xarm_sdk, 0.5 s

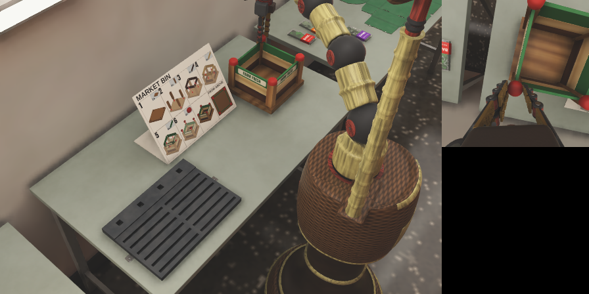R 651 -524 1001, 0 0 -100, -11 99 0, 35. Base. Camera -118 1140 2306, 34 -57 -75, -86 -50 0
arm.set_servo_cartesian([651.2, -524.5, 1000.6, 179.9, -0.1, -173.6])
arm.set_gripper_position(226)
base.move(0.0, 0.0, 0.0)

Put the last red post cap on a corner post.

arm.set_servo_cartesian([650.8, -523.4, 996.3, 179.9, -0.1, -173.6])
arm.set_gripper_position(298)
